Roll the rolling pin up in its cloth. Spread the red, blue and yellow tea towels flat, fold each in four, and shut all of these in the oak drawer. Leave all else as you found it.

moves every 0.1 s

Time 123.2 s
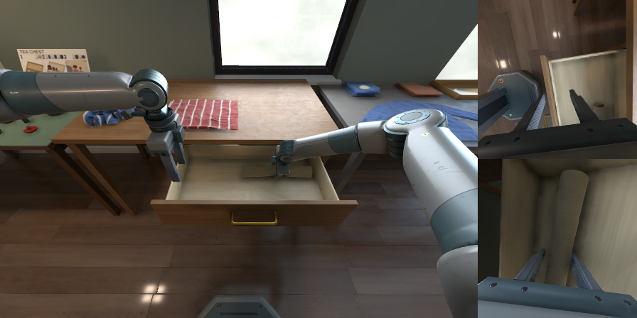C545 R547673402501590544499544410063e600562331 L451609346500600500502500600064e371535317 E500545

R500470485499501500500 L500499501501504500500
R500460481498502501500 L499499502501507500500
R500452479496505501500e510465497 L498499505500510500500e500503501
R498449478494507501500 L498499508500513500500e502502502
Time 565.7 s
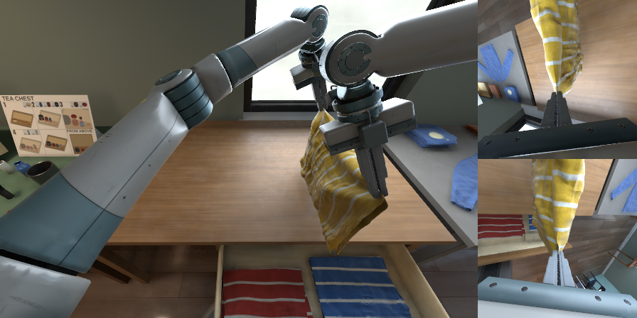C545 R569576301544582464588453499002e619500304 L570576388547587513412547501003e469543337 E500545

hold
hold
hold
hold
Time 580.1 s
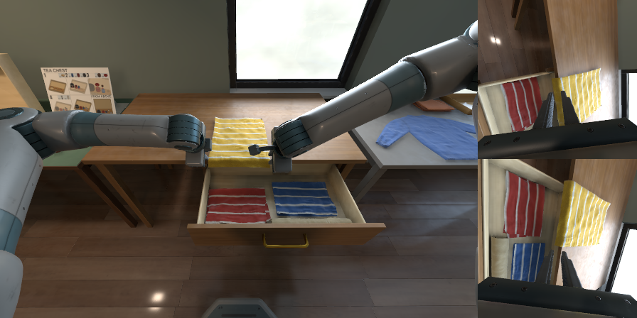C545 R529617368501582558501442582019e600517326 L467617375500582557501443582020e382557328 E500545

hold
hold
hold
hold
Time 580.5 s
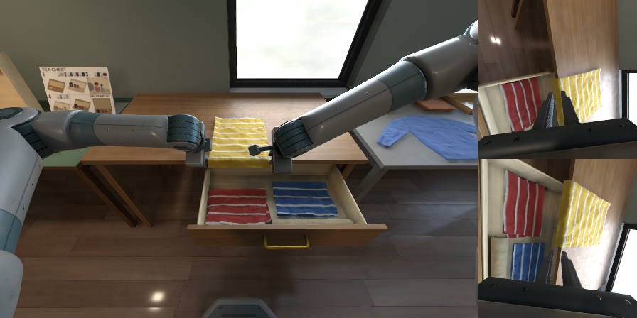C545 R529617367501582557501443582019e600516325 L467617374501582557501443582020e383557326 E500545

hold
hold
hold
hold
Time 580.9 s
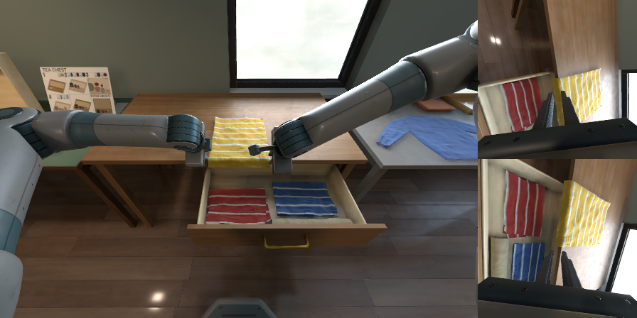C545 R529617368501582558501442582019e600516325 L467617374501582557501443582020e383557327 E500545

hold
R500504502503500500540 L500504500503500500540
R499510505506500500540 L501510501506500500540
R498520510510500500530e496533513 L501520503511500500536
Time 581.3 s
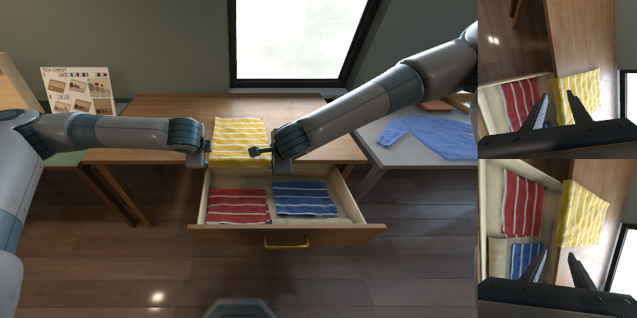C545 R529619369501580560501440580059e600518326 L467618374501580559501441580060e382559327 E500545

R498525514514500500500e499552515 L501526505514500500500
R498531516517500500500e496561516 L502531507517500500500
R498533517519500500500e499571513 L502533508518500500500
R498534517519500500500e499574509 L502534509519500500500
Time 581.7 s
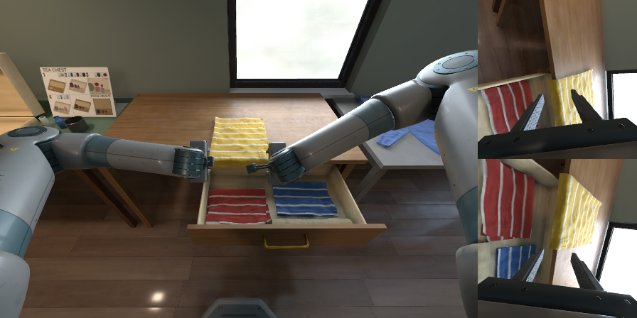C545 R529629374501568573501427568070e599537331 L468629377501568573501427568070e384570326 E500545

R498534517519500500500e501578504 L501535509519500500500e504528497
R499535517520500500500e500576499 L500536511520500500500e507543491
R500536516520499500500e499576494 L501536512520501500500
R500537515519499500500e500573490 L500537513519500500500
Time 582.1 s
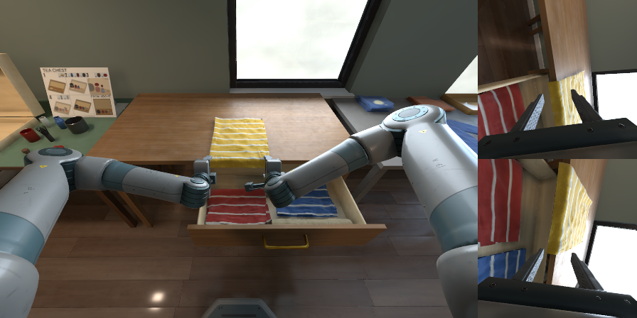C545 R528642381501550586500414550070e599563331 L468642381501550587500413550070e386584323 E500545

R500534514518499500500e500568486 L500533515518500500500
R500529512515500501500e500558485 L501528513514500500500
R501522509512500500500e498543488 L501521510511501500500
L500512506
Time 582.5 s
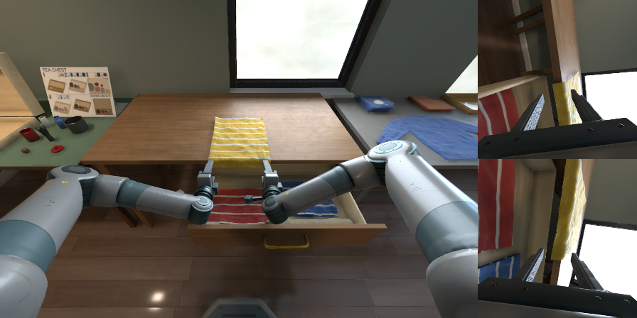C545 R528652385501534594500406534070e598584327 L468652386501534594500406534070e390596320 E500545

R500505501
L500500500501500500500
hold
hold
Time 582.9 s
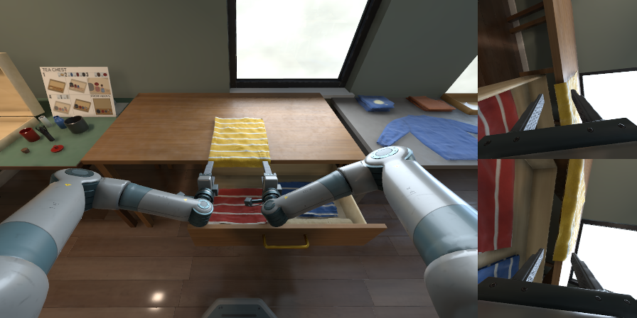C545 R528653386501531595500405531070e598586326 L468653386501531595500405531070e390597320 E500545

hold
hold
hold
L499499499
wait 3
R500499503 L500500503
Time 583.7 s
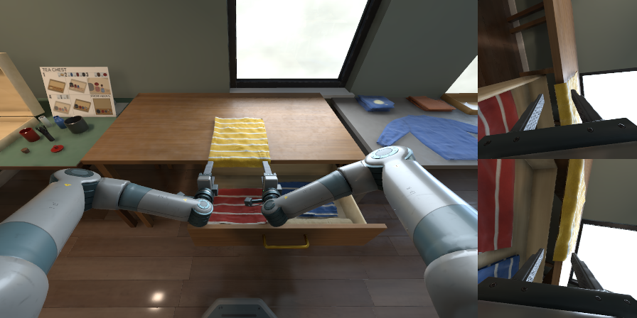C545 R528653386501531595500405531070e598586326 L468653386501531595500405531070e390597320 E500545

R500500506 L499500506
R499500511 L499500511
R499501515 L498500515
R499500517 L498500517
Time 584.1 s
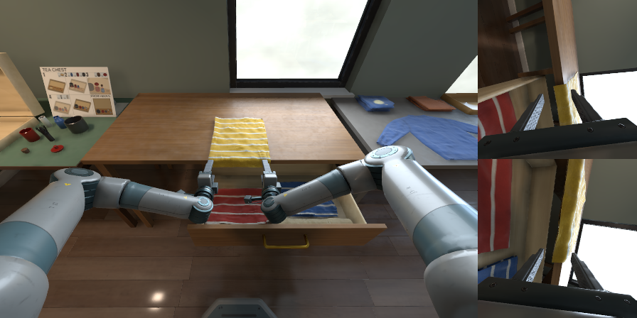C545 R528654389501531595500405531070e598586327 L467654390501531595500405531070e390596320 E500545

R499500518 L499500518
R499499518e495496503 L499499518
R500499518e495494504 L500499518
R500499517 L500499518
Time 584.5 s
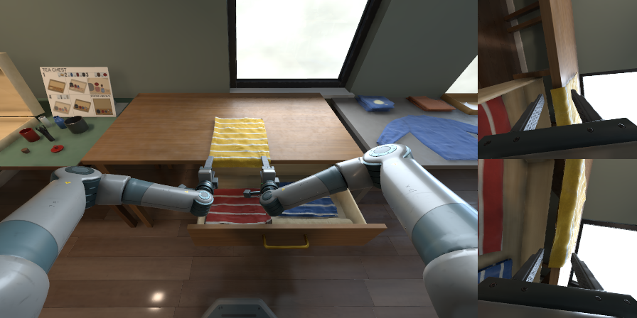C545 R528654396501531595500405531070e596585327 L467654396501531595500405531070e391596321 E500545

R501498517 L500499517
R500496514 L500496514e505494506
R500493510 L500493510
R500489503 L500488503
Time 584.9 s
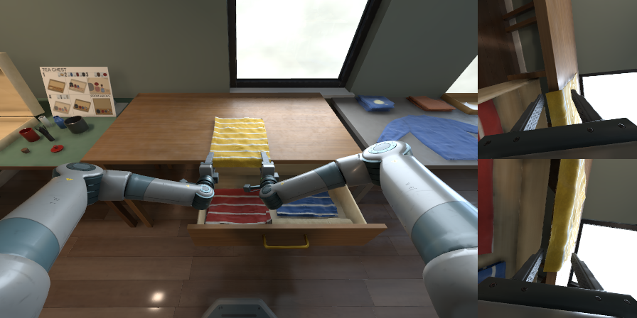C545 R528653401501531595500405531070e596583328 L467653402501531595500405531070e392594322 E500545

R501485498 L500485498
R501482494 L500482494
R500481492e505489501 L500482492
R500484493e502490502 L500484493
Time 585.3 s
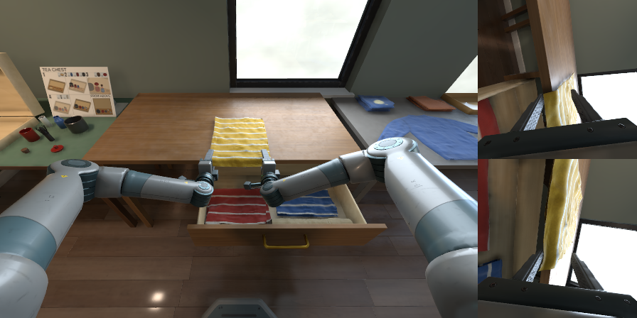C545 R528648400501531595500405531070e598580328 L467648401501531595500405531070e391591323 E500545

R500488495 L500487495
R500492497
hold
hold
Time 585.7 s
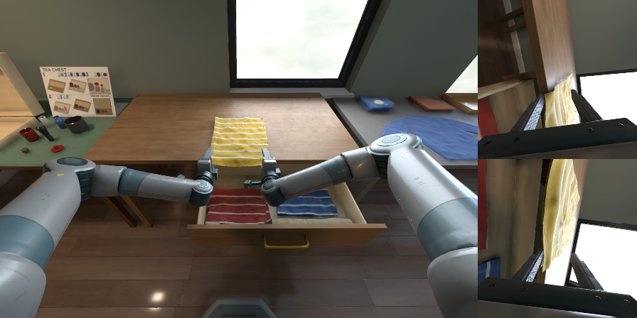C545 R528645399501531595500405531070e598578329 L467645400501531595500405531070e390590323 E500545

L500498499
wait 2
L500498498
L500497497
L500496495
L500495494
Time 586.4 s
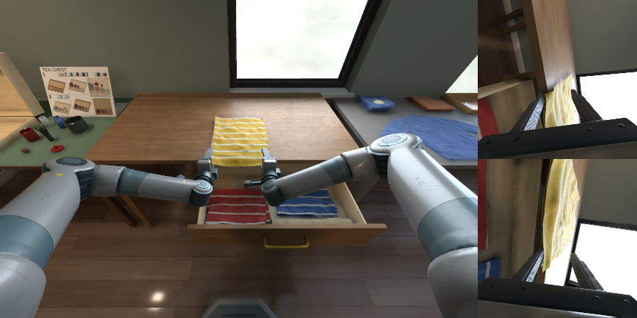C545 R528645399501531595500405531070e598578329 L467645399501531595500405531070e389589323 E500545

L500495494
L500495495
hold
hold
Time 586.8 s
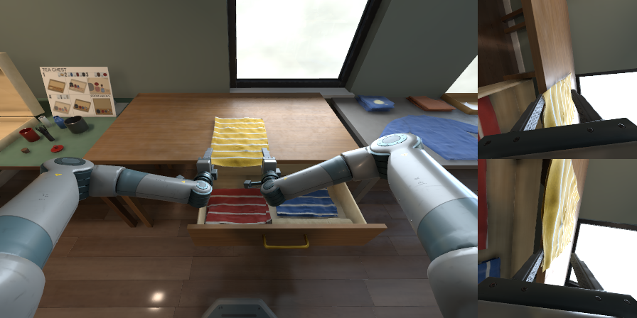C545 R528645399501531595500405531070e598578329 L467643398501531595500405531070e389589323 E500545

hold
R500503499501500500460 L500504501500500500460
R500506499501500500460 L500510503500500500460e505503501
R500509500500500500460 L500514505500500500460
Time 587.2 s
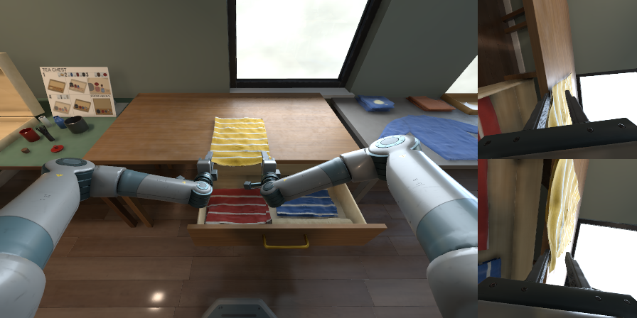C545 R528647399501531595500405531030e598579329 L467646398501531595500405531030e389590323 E500545

R500509500500500501476 L500514506500500500476
L500510504
hold
L501500499
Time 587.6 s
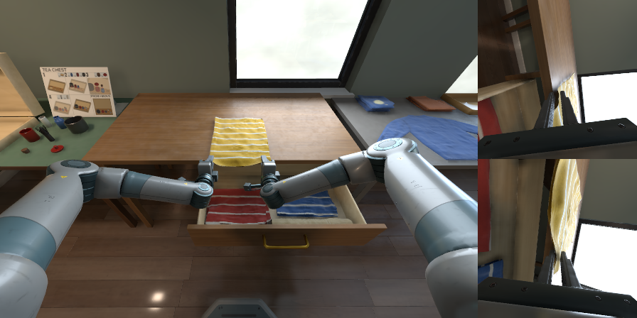C545 R528649399501531595501405531016e597581328 L467649400501531595500405531017e391592323 E500545

hold
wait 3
R500500498500500499492 L500500498501500500484
R500501497500500500492 L500501497
R500502497500500500495 L500502497
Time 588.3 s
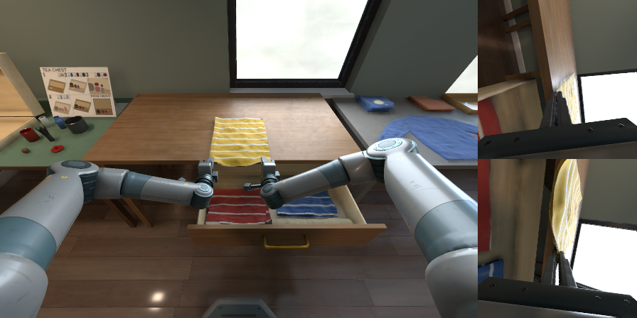C545 R528649399501531595500405531007e597581328 L467649400501531595500405531003e391592322 E500545

hold
hold
hold
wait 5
R500494501499500500500 L500494500499500500500
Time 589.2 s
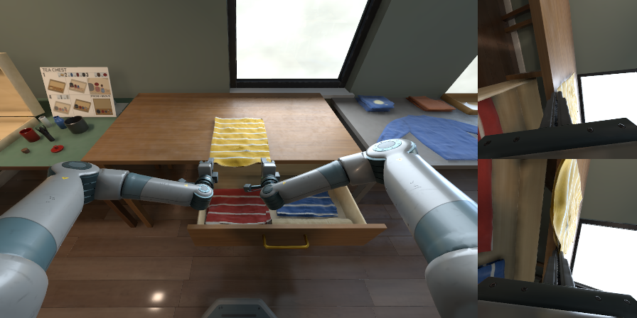C545 R528650399501531595501405531003e597581328 L467650399501530595500405530003e391592322 E500545

R500489502498500500500 L500489502498500500500
R500482505497500500500 L500482505496500500500
R500476506496500500500e504476505 L501477507495500500500e497478508
R500469509494500500500e505469506 L500469509494500500500e496471509
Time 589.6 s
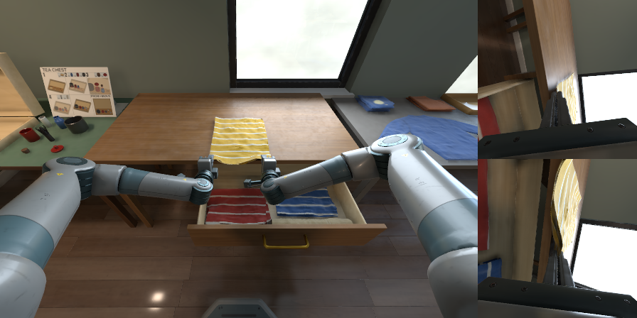C545 R528645400501534594501406534003e599577329 L467645401501534594500406534003e390588324 E500545

R500464510493500500500e506463505 L500463510493500500500e496467510
R500459510492500500500e507460504 L500458510492500500500e495463509
R500456510491500500500e507457503 L500456510492500500500e496461509
R500454510491500500500e505457502 L500454510491500500500
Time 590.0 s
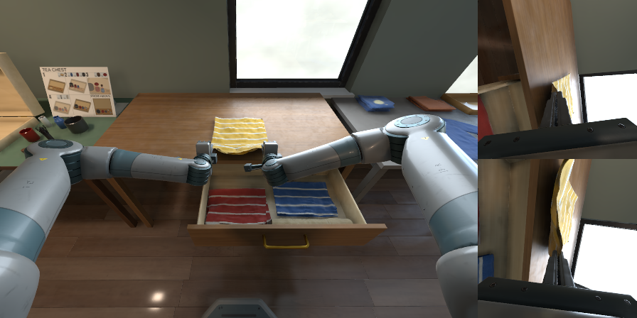C545 R528632404501542591500409542003e601563330 L467632405501542591500409542003e388576327 E500545

R500454510491500500500e505455501 L500454510491500500500
R500454509491500500500 L500454509491500500500
R500453509491500500500 L500454508491500500500
R500453508491500500500 L500453508491500500500
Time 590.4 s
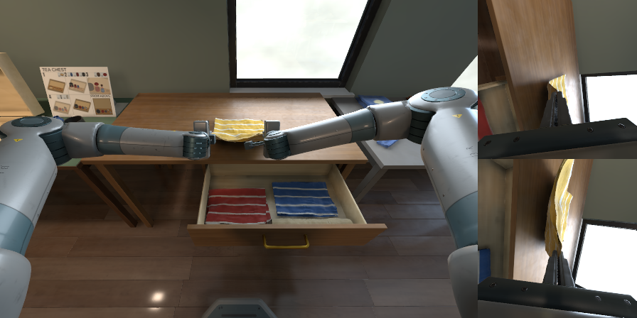C545 R528616408501552586501414552003e603548330 L467616408501552586500414552003e387562329 E500545

R500453507491500500500e500458496 L500453507491500500500
R500453505491500500500e499458495 L500453506491500500500
R500453504491500500500e498459494 L500453504491500500500
R500453502491500500500 L500452503491500500500
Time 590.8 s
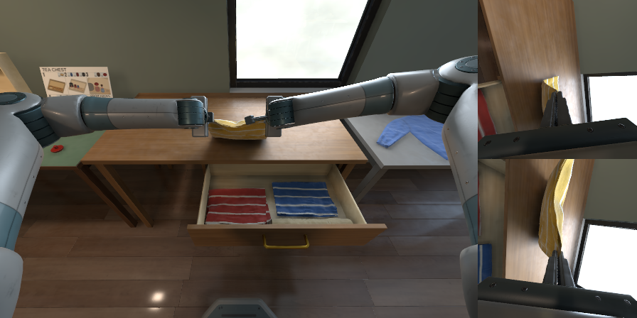C545 R528601410501561579501421561003e603533328 L467601411501561579500421561003e387548329 E500545

R500452501491500500500 L501452501491500500500
R500452500491500500500 L501452500491500500500
R500451500492500500500 L501452500492500500500e507466499
R500452500493500500500 L500452500493500500500e509467499
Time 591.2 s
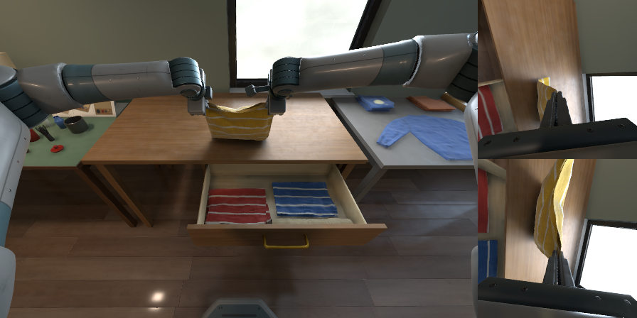C545 R528584411501569573501427569003e603521325 L467584411501569573501427569003e388536329 E500545

R500452499493500500500 L500451499493500500500e509467498
R500452499493500500500 L500452499493500500500
R500452499492500500500 L500452499492500500500
R500452498491500500500e487476495 L500452498491500500500
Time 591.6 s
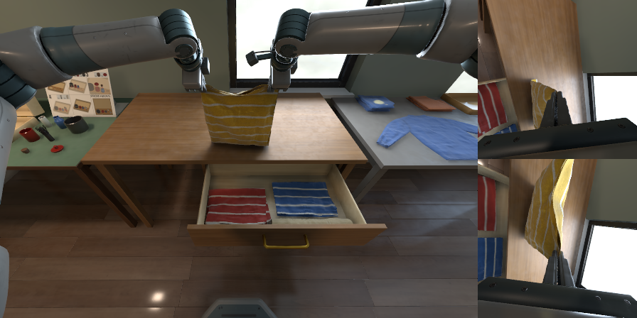C545 R528568411501575566501434575003e601512323 L467568412501575566501434575003e391525328 E500545

R500455498490500500500e484477496 L500455497490500500500
R500468497493500500500e487485499 L500468497492500500500
R500483498
L500494499
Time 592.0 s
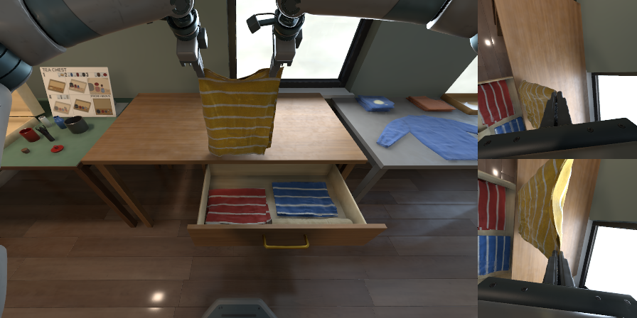C545 R528556411500581559501441581003e597505321 L467557411501581559501441581003e395518328 E500545

hold
hold
R500499498 L500499498
hold
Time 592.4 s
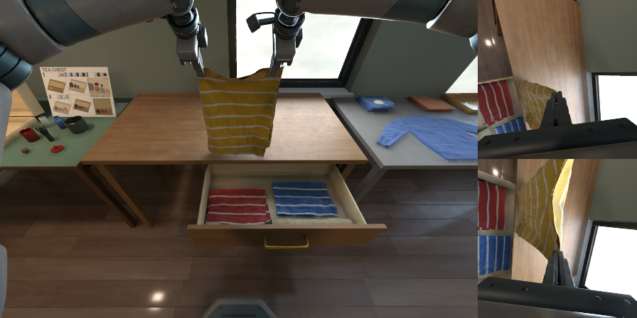C545 R528556411501581559501441581003e597505321 L467556411501581558501442581003e395518327 E500545

hold
R500498498499500500500
hold
L500499498
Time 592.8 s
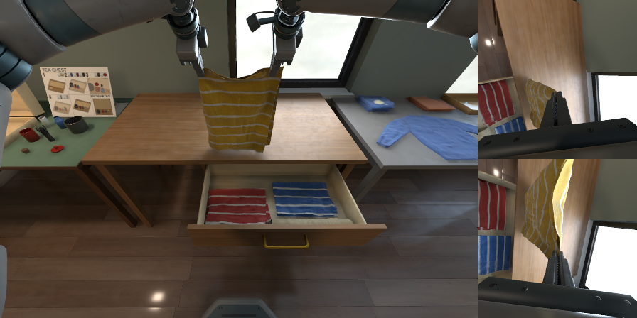C545 R528556410501581559501441581003e597505321 L467556411501581559501441581003e395518327 E500545

hold
hold
R499496484496500500500 L498496484496500500500
R498493469493500500500 L497493470492500500500
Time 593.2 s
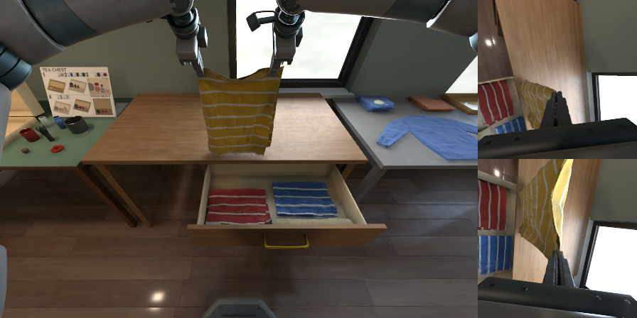C545 R528556409501582558501442582003e597505321 L467556410501582558501442582003e395518327 E500545

R497492456491500500500 L496492456491500500500
R496493450492500500500e505489491 L496493450492500500500
R496496449493500500500e506489490 L497496448493500501500
R497498449493500500500e507490490 L497498449493500500500
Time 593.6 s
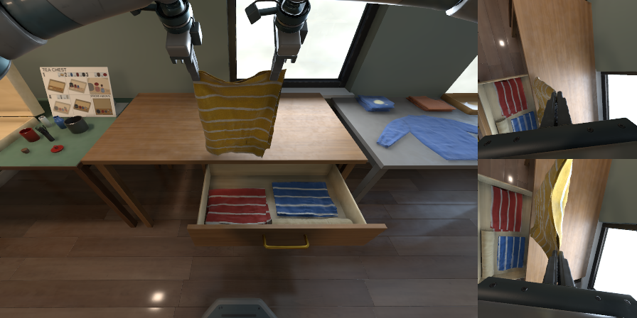C545 R527554394500586550501450586003e600501317 L465554395501586550501450586003e391515324 E500545

R498502449492500500500e508493492 L498502449492500500500
R500506449491500500500e508495493 L499506450491500500500
R500512451491500500500 L500512451491500500500
R500517452492500500500 L500517452491500501500e492501496
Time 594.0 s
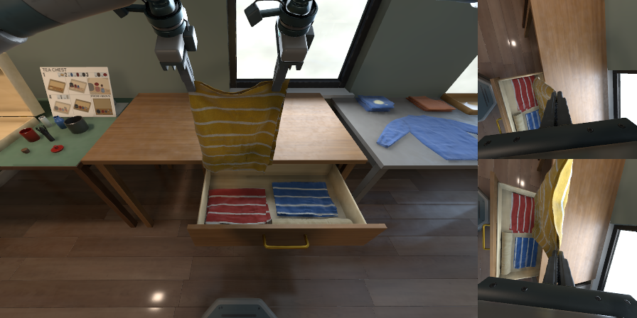C545 R526556377500591542501458591003e603498314 L465556378501591542501458591003e386514321 E500545

R500523454492500500500 L500523454492500500500e491504496
R500527456492500500500 L500527456492500500500
R500530459491500500500 L500530458491500500500
R500532461491500500500 L500532461491500500500
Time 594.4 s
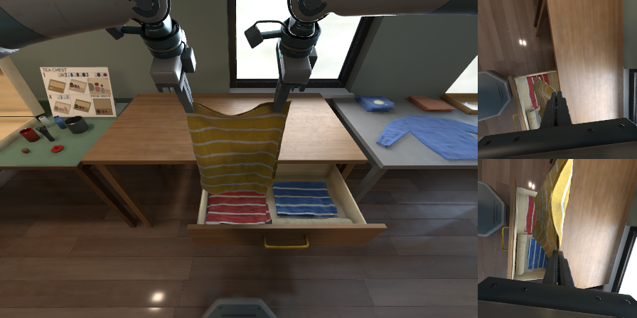C545 R526565362500594534501466594003e606500314 L464565363501594534501466594003e383516320 E500545

R501535464492500500500 L500535464492500500500
R501538466493500500500e503513506 L501538466493500500500
R501539469494500500500 L501539469494500500500
R500540472494500500500 L501540472494500500500
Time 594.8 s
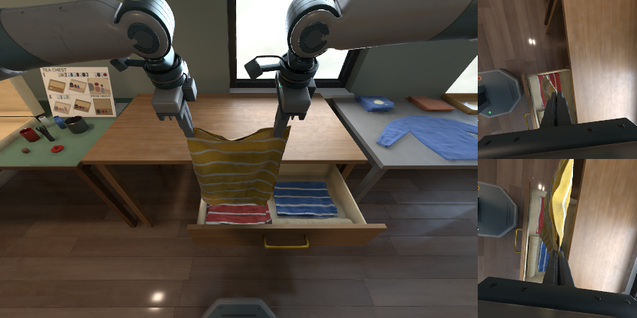C545 R526578351500597526501474597003e608504315 L464578351500596526501474596003e381521321 E500545

R500539476495500500500 L500539476495500500500
R500537481496500500500 L500537480495500500500
R500533484496500500500 L500533484496500500500
R500529487497500500500 L500529487497500500500e499515503
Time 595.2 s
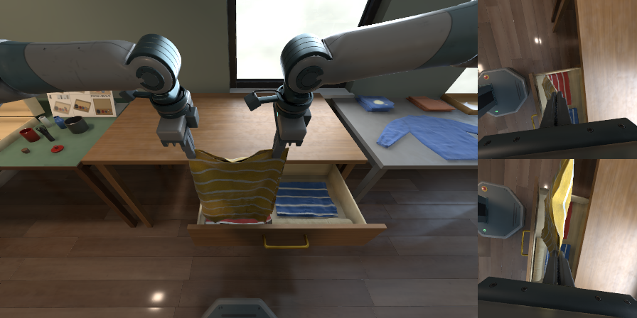C545 R525591344500598521501479598003e608511318 L464591344500598521501479598003e380529322 E500545

R500525490497500500500 L500525490497500500500
R500521492e498509505 L500520492
R500516494498500500500e498507504 L500516494498500500500
R500511496e498507504 L500512495
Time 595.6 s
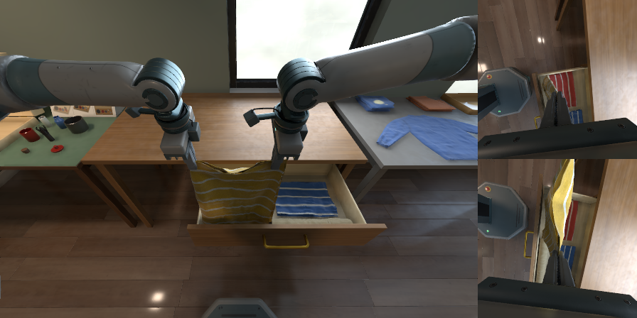C545 R525599341500598518501482598003e608514320 L464599342500598518501482598003e380532323 E500545

Re499506503
hold
hold
hold
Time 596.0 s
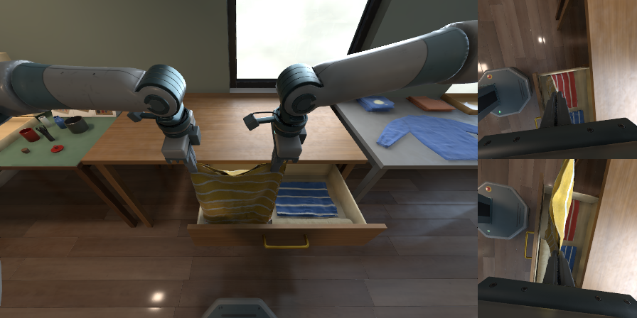C545 R525601341500598518501482598003e607515321 L464601341500598518501482598003e380533323 E500545

hold
hold
hold
hold
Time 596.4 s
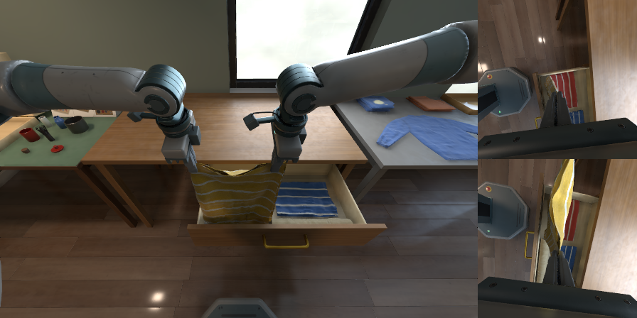C545 R525601341500598518501482598003e607515321 L464601341500598518501482598003e380533323 E500545

hold
hold
hold
hold
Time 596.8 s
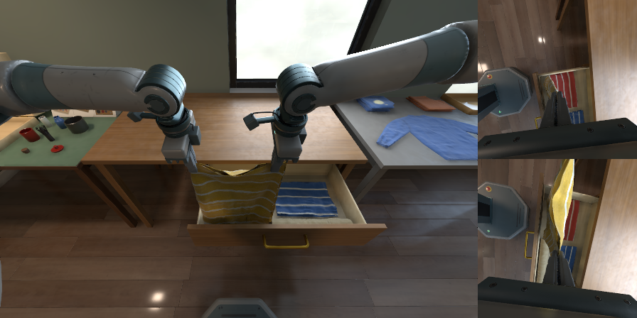C545 R525601341500598518501482598003e607515321 L464601341500598518501482598003e380533323 E500545

hold
hold
hold
hold
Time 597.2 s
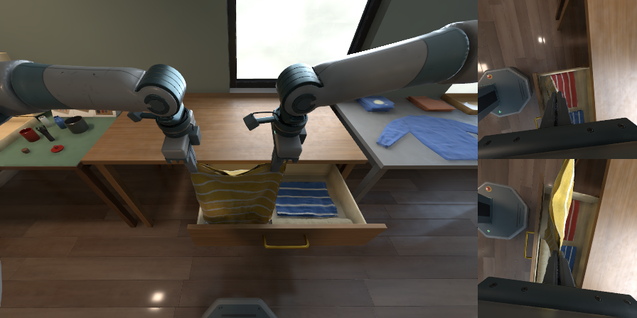C545 R525601341500598518501482598003e607515321 L464601341500598518501482598003e380533323 E500545

hold
R501503501 L500503501
R502507503 L499506504
R503512508501500500500 L499511509501500500500
R503514513502500500500 L499514513502500500500
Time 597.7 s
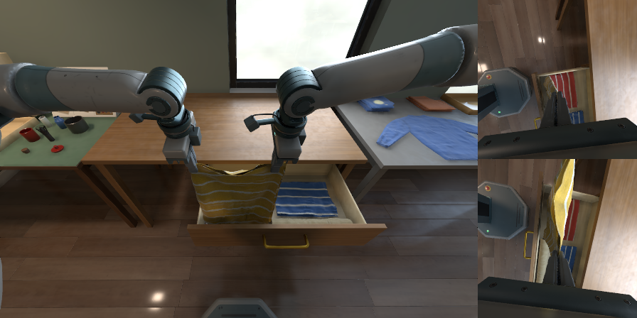C545 R526603342500598518501482598003e608517321 L464603343500598518501482598003e380535324 E500545

R502515520503500500500 L499515520503500500500
R502515525503500500500 L500514525503500500500
R501515529503500500500 L500514530503500500500
R500514531503500500500 L500514531503500500500
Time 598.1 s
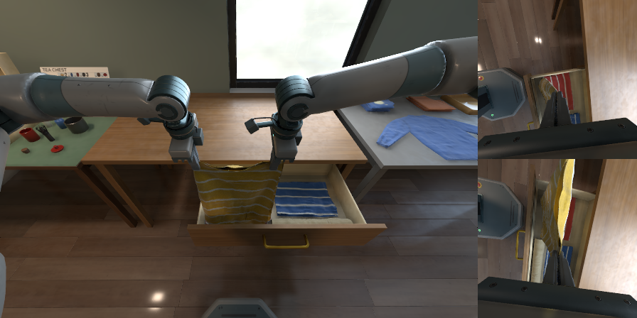C545 R527608350500598521501479598003e608522323 L464608351500598520501480598003e380539325 E500545

R500515531504500500500e494512507 L500515531504500500500
R500516530505500500500e495510506 L500516530505500500500
R500518528505500500500e494513507 L500518529505500500500
R500519528505500500500 L500519528505500500500
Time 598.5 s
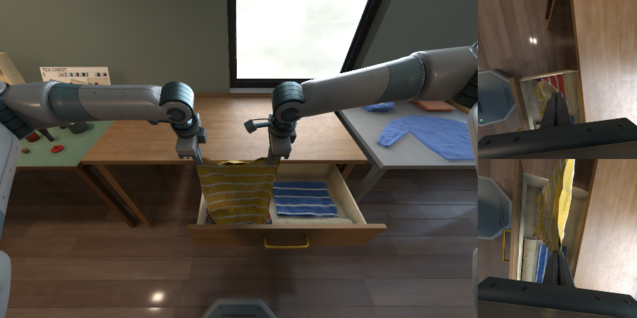C545 R527614361500597525501475597003e606525325 L464614362500597525501475597003e382543326 E500545

R500520528505500500500 L500520527505500500500
R500521527505500500500 L500521527505500500500
R501521526505500500500 L500522526505500500500
R500522525505500500500 L500522525505500500500
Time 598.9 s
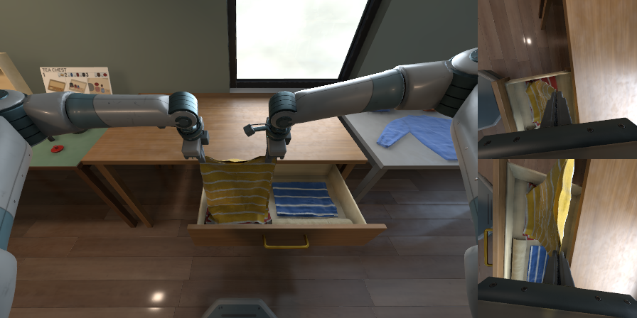C545 R527622371501595530501470595003e604532327 L464622372500595530501470595003e383549327 E500545

R500523524504500500500 L500523524504500500500
R500524524504500500500 L500524523504500500500e507513504
R500524524504500500500e493519506 L500524523504500500500
R500525522504500500500e492518506 L501524523504500500500
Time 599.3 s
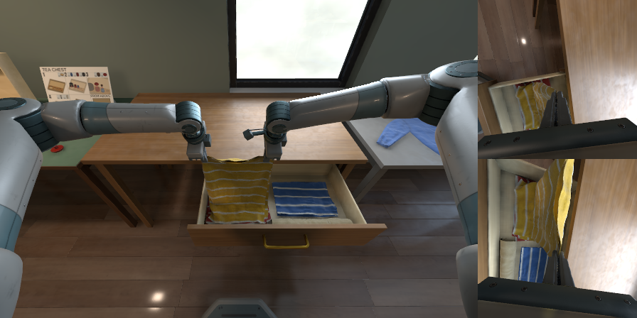C545 R527630380501594534501466594003e602538330 L464630380500594534501466594003e385553328 E500545

R500525521504500500500e491517506 L501525522504500500500
R500526520504500500500 L500526521504500500500
R500526519504500500500 L500526519504500500500
R500525518 L500525517
